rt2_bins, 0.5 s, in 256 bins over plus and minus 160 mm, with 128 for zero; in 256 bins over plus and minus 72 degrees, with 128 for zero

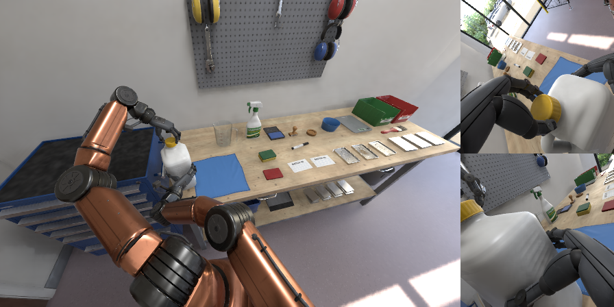R 321 477 147, 50 85 -14, 86 -51 0, 81, tips 13 -18 99, 18 100 97, 3 100 98, -11 100 96. L 354 530 270, 0 0 -100, -61 80 0, 40, tips 12 -14 104, 20 -67 105, 5 -67 105, -8 -34 50. Camera 51 42 697, 61 37 -70, 52 -86 0

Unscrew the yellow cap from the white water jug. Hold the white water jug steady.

0 128 128 128 128 128 128 0 127 129 128 128 128 128 129 128 128 129 127 128 128 127 128 128 128 173 180 129 128 128 128 128 128 128 128 128 128 127 126
